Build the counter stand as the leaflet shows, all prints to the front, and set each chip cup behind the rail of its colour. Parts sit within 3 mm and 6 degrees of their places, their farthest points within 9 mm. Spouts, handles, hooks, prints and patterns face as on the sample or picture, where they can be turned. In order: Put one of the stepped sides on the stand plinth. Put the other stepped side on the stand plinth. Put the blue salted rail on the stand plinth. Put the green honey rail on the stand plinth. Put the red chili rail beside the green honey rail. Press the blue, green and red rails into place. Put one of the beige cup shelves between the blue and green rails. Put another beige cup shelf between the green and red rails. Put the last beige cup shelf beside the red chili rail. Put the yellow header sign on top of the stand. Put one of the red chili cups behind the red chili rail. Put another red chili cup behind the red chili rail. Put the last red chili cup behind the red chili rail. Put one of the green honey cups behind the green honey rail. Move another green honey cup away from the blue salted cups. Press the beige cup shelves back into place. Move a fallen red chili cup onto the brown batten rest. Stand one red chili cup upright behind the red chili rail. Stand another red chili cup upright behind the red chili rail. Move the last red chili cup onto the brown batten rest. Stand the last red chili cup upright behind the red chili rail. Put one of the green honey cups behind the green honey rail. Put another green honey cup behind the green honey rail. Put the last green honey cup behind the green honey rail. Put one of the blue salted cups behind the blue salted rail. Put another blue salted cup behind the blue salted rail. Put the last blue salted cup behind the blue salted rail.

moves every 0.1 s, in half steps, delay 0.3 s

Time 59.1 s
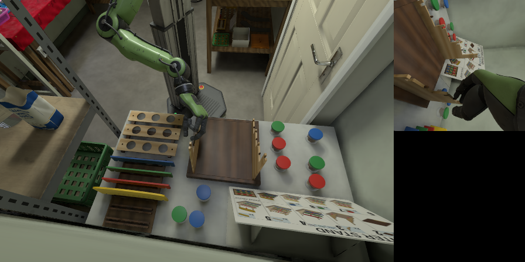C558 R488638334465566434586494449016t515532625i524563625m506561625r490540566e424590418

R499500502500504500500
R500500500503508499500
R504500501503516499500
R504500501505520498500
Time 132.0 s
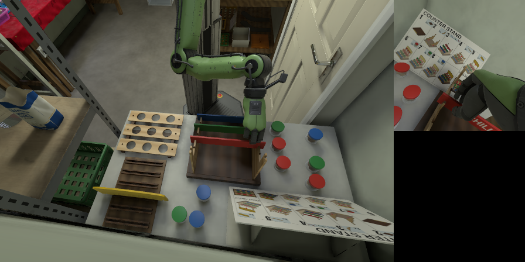C558 R542638331504600492487492401016t515532624i524562626m506562626r490540566e485614401

R499510502502502501500
R500504500
R501496498m501500501
R502488501m501500501
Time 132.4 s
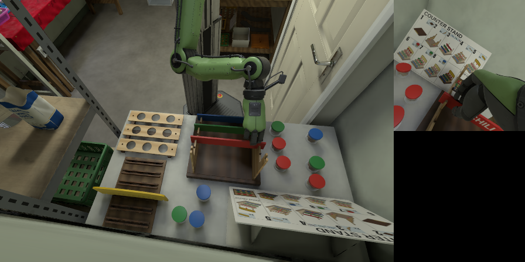C558 R542639331505599491487492401016t515532624i524562626m506562625r490540566e485614401

R502486501499500502500
hold
Rm499500500
hold
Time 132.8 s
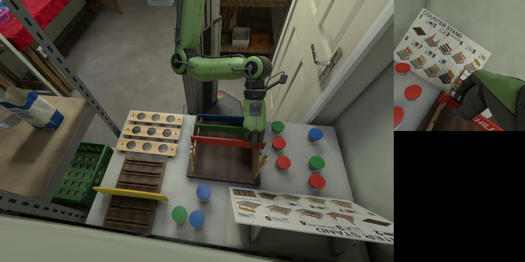C558 R543637331505600492486492401016t515532624i524562626m507562626r490540566e486614401

hold
R501494502
R502492509499496502500
R505506530501488504500
R505526553503480505500
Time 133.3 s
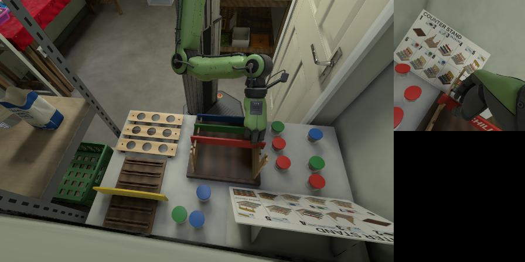C558 R542637331504600492487492401016t515532624i524562626m506562626r490540566e486614400

R509538570503476503500
R511540577506474502500
R510538565504478501500
R507536545504482501500
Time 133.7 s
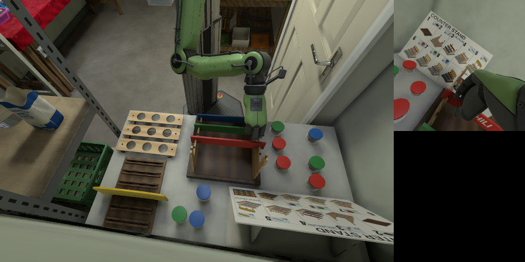C558 R543639338502600493497493400016t515532624i524562626m506562626r490540566e482617406

R504530524
R501524511502496501500
R499520504
R499518504502500501500
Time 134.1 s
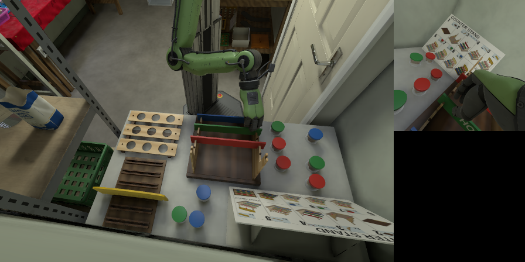C558 R544647350502600496511496401016t515532624i524562626m506562626r490540566e479620415

hold
Ri500499500
R500508500502502501500
R502500499m501500501
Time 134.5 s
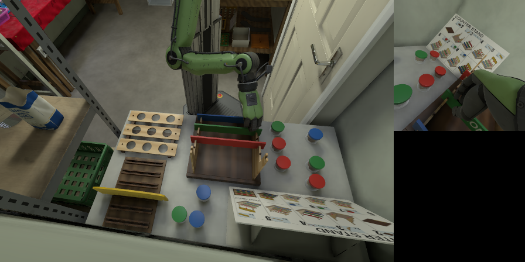C558 R545649351503600496513496401016t515532624i524563626m506562625r490540566e479620415

R502490499
R502484499499500502500
R502486501
hold
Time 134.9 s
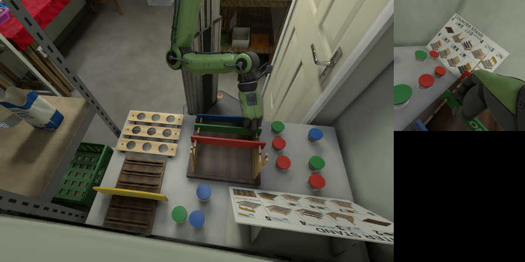C558 R545648351502600496512496401015t515532624i524562625m506561625r490540566e479620415

Rm500500499
hold
hold
R500486500499500502500
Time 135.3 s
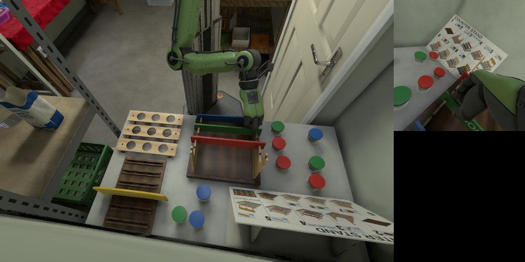C558 R545646351502600496512496401015t515532624i524561625m507562625r490540566e479620414

R501478502
R503496521501492504500
R505526545503482503500
R505544567504476501500
R506546578504474499500
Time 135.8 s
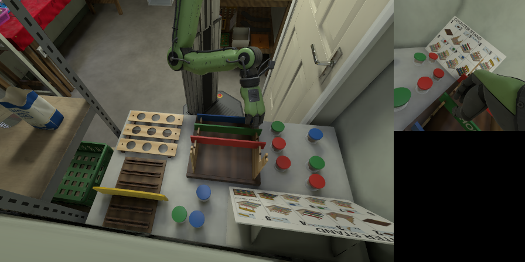C558 R545644352500600496514496401015t515532624i524561625m507562625r490540566e480620414

R507546568504476499500
R506542547504482499500
R504534526502490499500
R501526511502496499500
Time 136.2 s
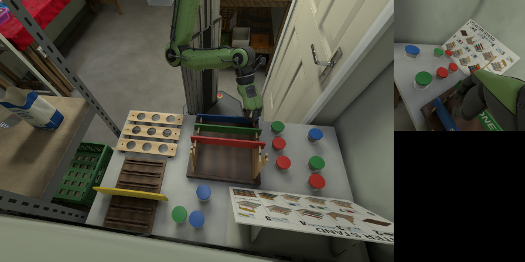C558 R546653366500600499531499405015t515532624i524561625m507562625r490540566e476623427

R498522506
R497518503502500501500
R497516503i500501500
hold
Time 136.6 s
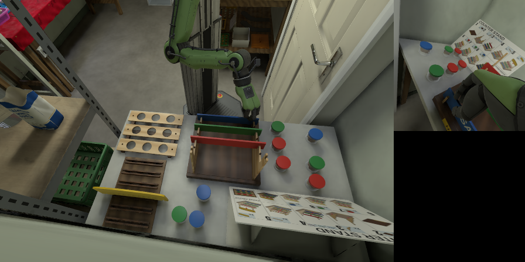C558 R547658369501600500536500407015t515532624i523561625m507562625r490540566e475623431

R498508501m499500501
R500498500i501501501
R501488498501500502500
R502482499499500502500
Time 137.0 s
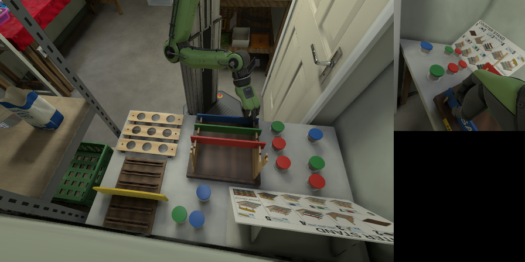C558 R547659370502600500536499407015t515532624i523562625m507562625r490540566e475623431

R502486501
hold
R500498500
hold
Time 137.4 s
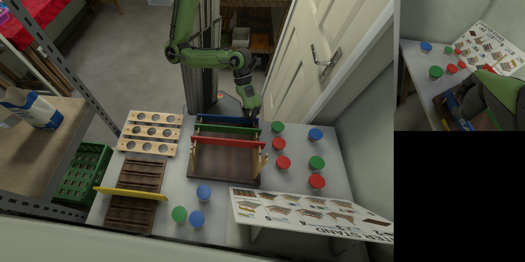C558 R547656369500600500536500407016t515532624i524562626m506562626r490540566e475624430

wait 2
R500488500
R501476498499502502500
R497466479499510502500
R493460457499518504500
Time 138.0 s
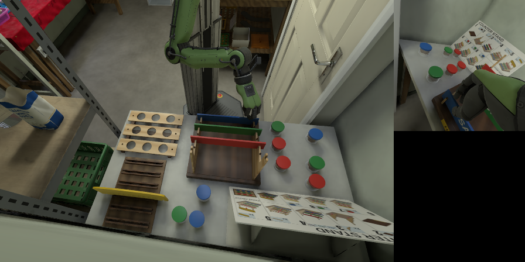C558 R547656369500600500536500407016t515532624i524562626m506562626r490540566e475624430

R488456435497524505500
R486456420495526505500
R484458411493528504500
R482460409493528502500
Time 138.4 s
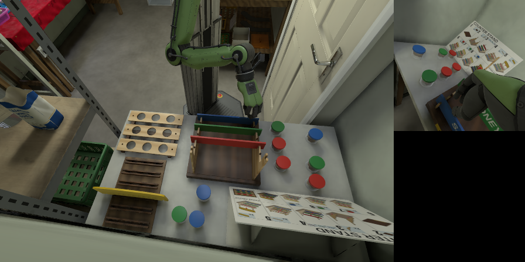C558 R546648364498600499527500404016t515532624i524562626m506562626r490540566e478622421

R482462409493528502500
R484466409496530501500
R486480418500528500500
R489494431502526499500
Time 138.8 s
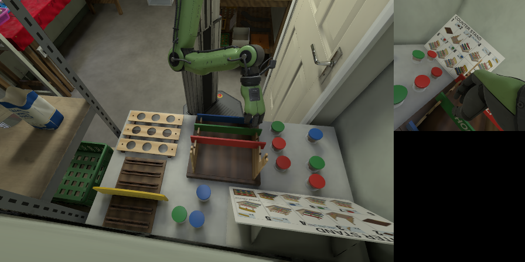C558 R543640345495600496508496400016t515532624i524562626m506562626r490540566e483617406

R493504457504518499500
R495506478504512499500
hold
hold
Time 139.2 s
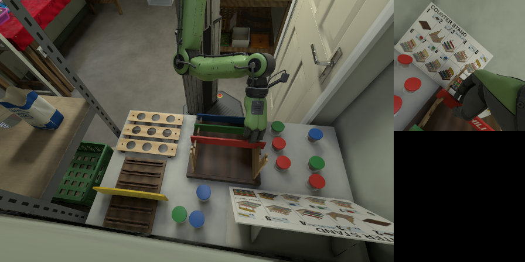C558 R540637329495600498488497401016t515532624i524562626m506562626r490540566e490613398

R500500500
hold
R500500500
hold
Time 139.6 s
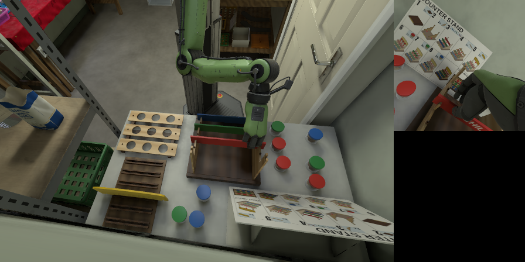C558 R540638328495600499485499401016t515532624i524562626m506562626r490540566e490613397

R500502500
R500510500
R500522500501500498500
R499528502499500498500
R499526502499500496500
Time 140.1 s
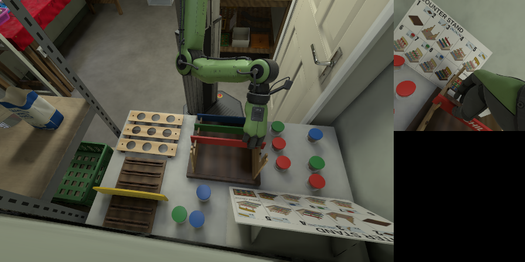C558 R540638328495600499485498401016t515532624i524562626m506562626r490540566e490613397

R499516502
hold
hold
R500500500
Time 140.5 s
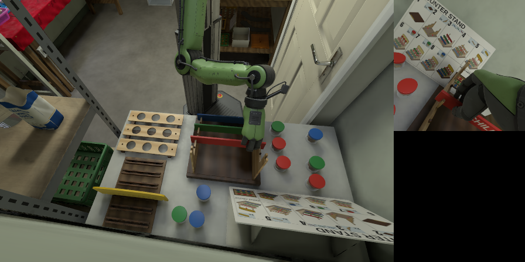C558 R540643328497600499485498401016t515532624i524562626m506562626r490540566e489614399

Rt500505500i500494500m501495500
Rm501494500
Rt500505500i499493500m500494500
Rt500505500i499493500m500494500
Rt500505500i500494499m500496499
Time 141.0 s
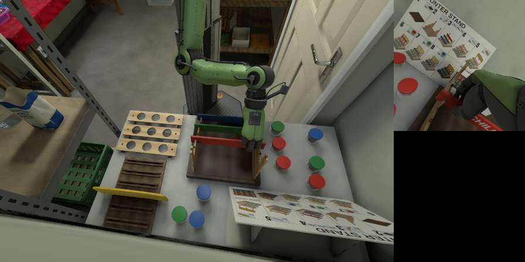C558 R540644328497600499485498401008t515535625i524558626m507558626r490540566e489614399

Rt501508497i499494497m500495497
Rt503524489i497487494m499488493r500500498
Rt505538479i494480490m498481489r500500497
Rt506541475i494478488m497480487r500500497
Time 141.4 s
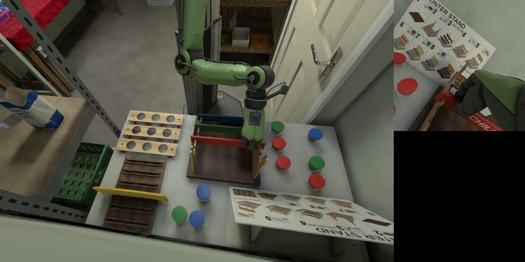C558 R540643328497600499485498401002t515537625i525554626m507555626r490540566e489614399

R499500502i493477488m497479487r500500497
R499504502i493478489r500500497
R497506503r500500497
R493506504501500502500r500500497
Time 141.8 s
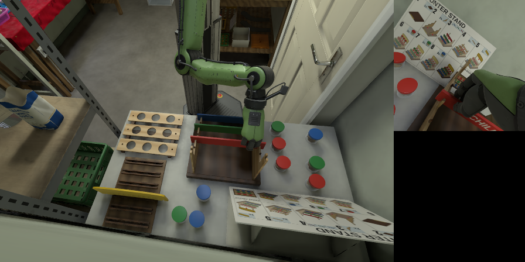C558 R540644328497600499485498401000t515539624i524554625m507554625r490540562e489614399

R491506504
R488506505499500502500t506539476i494476488r500501497
hold
hold
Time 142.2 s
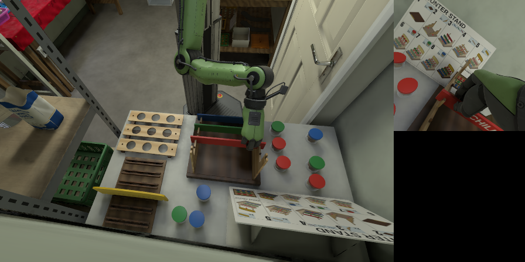C558 R540644328497600498485498401000t515540624i524554626m507554625r490541559e488614399

Rr500501499
hold
hold
hold
